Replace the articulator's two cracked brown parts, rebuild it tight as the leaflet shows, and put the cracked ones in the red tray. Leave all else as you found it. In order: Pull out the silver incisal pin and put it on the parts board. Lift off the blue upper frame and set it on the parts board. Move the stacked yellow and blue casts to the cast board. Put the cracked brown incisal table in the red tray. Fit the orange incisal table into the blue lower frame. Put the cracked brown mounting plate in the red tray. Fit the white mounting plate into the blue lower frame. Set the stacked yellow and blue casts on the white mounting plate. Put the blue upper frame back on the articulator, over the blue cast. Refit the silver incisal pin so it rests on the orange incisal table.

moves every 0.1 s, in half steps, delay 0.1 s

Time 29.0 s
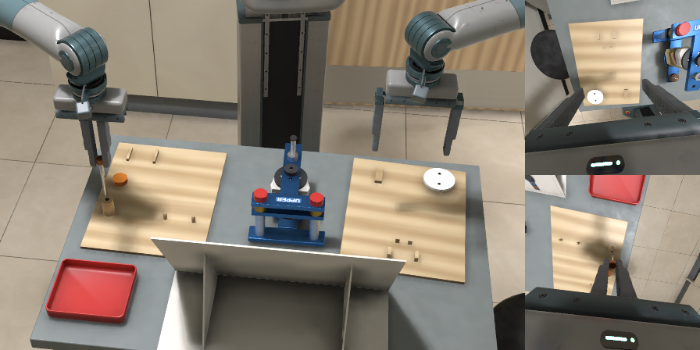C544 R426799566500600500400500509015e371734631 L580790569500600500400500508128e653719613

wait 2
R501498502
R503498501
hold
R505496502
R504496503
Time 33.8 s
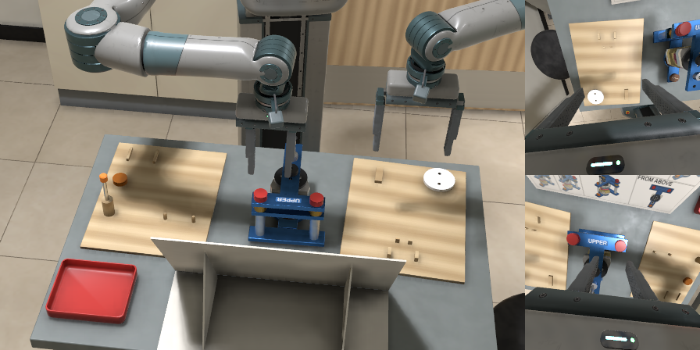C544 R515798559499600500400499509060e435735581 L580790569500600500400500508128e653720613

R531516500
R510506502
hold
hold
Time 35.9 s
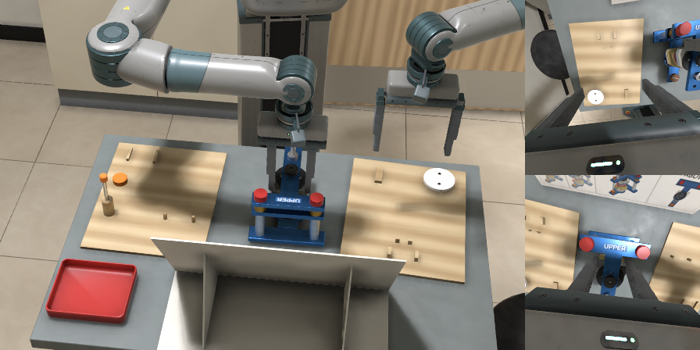C544 R520808559500600500400500509060e438741580 L580790569500600500400500508128e653720613

hold
R499498503500500500460 L499498503498500501476
R499498503502500499460
R499498503500500500460
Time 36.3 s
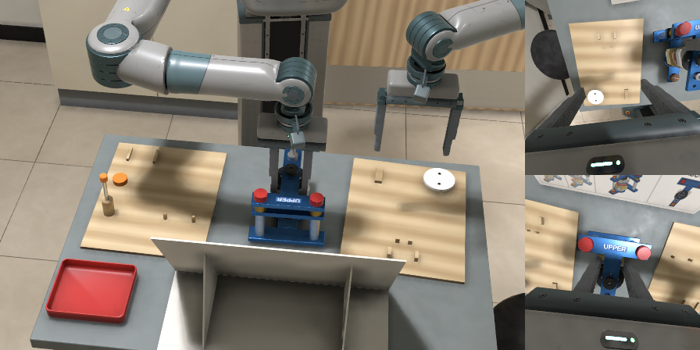C544 R520809559500600500400500509035e438741580 L580790569500600500400500508104e653720613

R499498503500500500490
R499494503500500500490 L495498503
R499474503502500499490 L479502502
R496452504 L457506499
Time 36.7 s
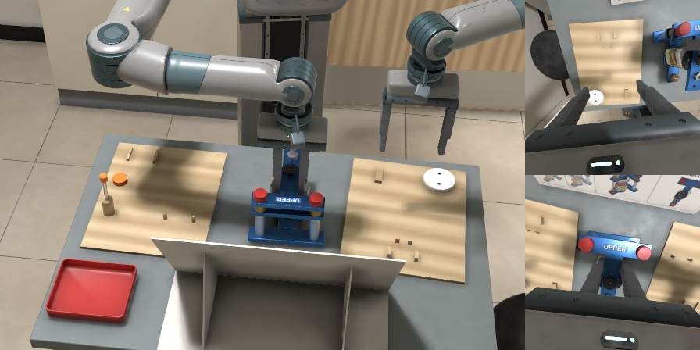C544 R520808559499600500400499509036e438741580 L579790569500600500400500508104e653720613

R474430511 L427514497
R447424524 L403518495
R414444539 L383522494
R388472550 L376524493e399510437
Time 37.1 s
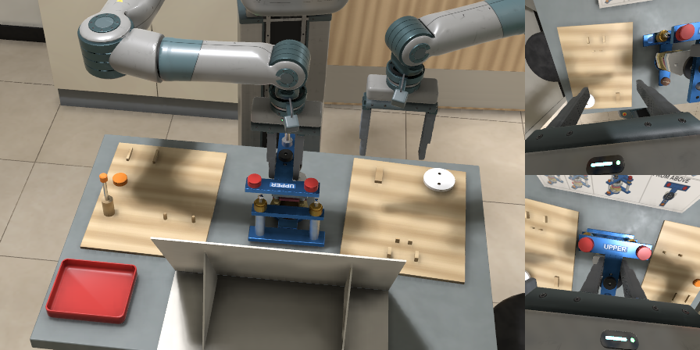C544 R514797562500600500400500509036e431735582 L566793568500600500400500508104e642721605

R376508556 L371526493
R374532557 L373526492
R384558554 L373524492500502500500
R392574552 L376524493
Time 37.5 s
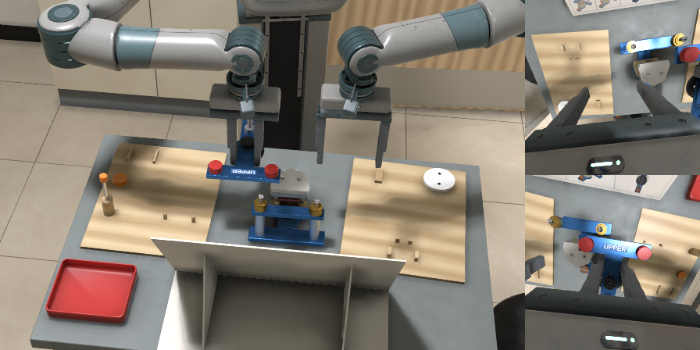C544 R496800569500600500400500509036e416736589 L547797567500600500400500508104e629722597

R401588548 L380526493
R410596543e416544565 L387528494
R422602537 L411530496
R441602530 L436532498
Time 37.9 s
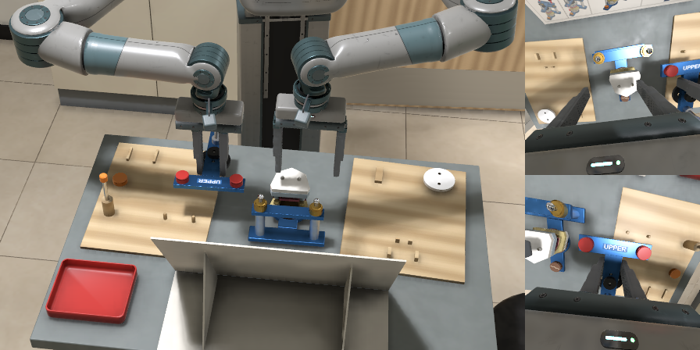C544 R479815577500600500400500509036e399744600 L527802565501600501400501509104e609726590

R463590521 L466524499
R484570513
R495542507 L498502501
hold
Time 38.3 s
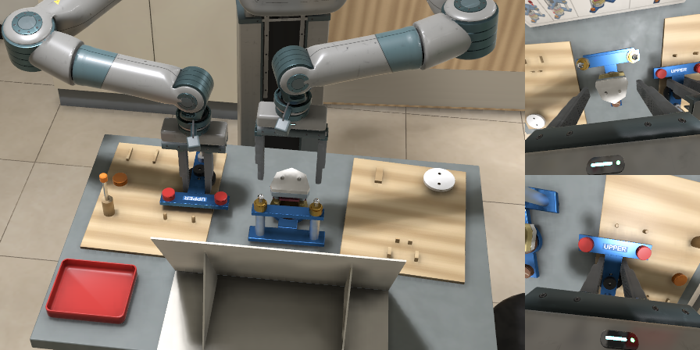C544 R472830579500600500400500509036e393751606 L520806564500600500400500509104e601729588

L502498504498500501500
hold
hold
hold
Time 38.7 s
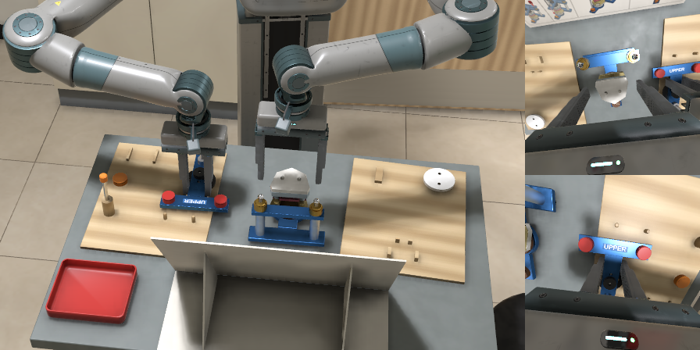C544 R472832580500600500400500509036e393753607 L520806564500600500400500509104e601729588

hold
hold
L504498503
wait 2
L504504503
L504512503
L504520503
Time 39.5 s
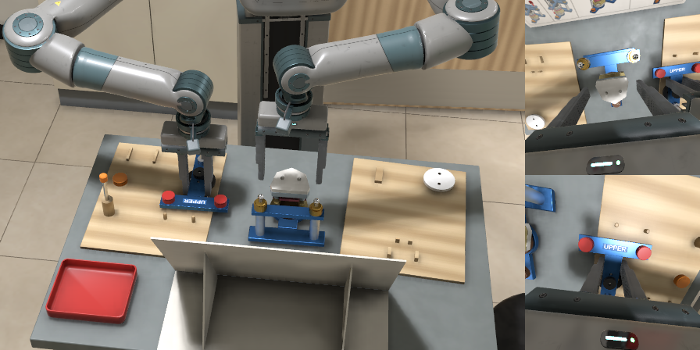C544 R472832580500600500400500509036e393753607 L521806564500600500400500509104e602729588

L504526503
L504548503
L504572503
L502588504
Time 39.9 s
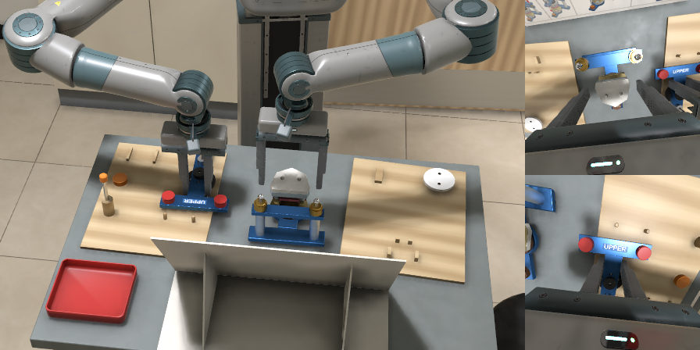C544 R472832580500600500400500509036e393753607 L521811564500600500400500509104e602732588

L501586502
L501570502
L503552501
L502530504
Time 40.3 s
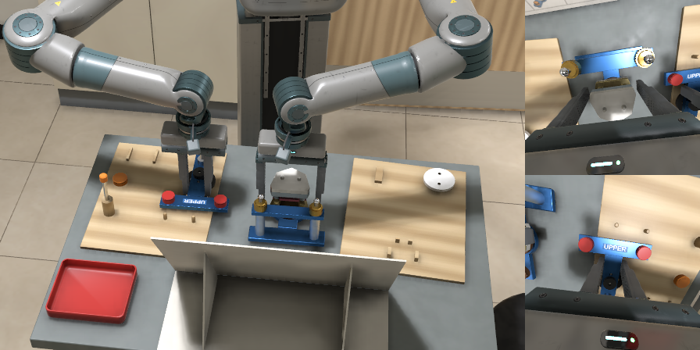C544 R472832580500600501400500509036e393753607 L521826564500600500400500509104e601742589

L504514503
hold
hold
R503500501498500501519 L501498502500500500460
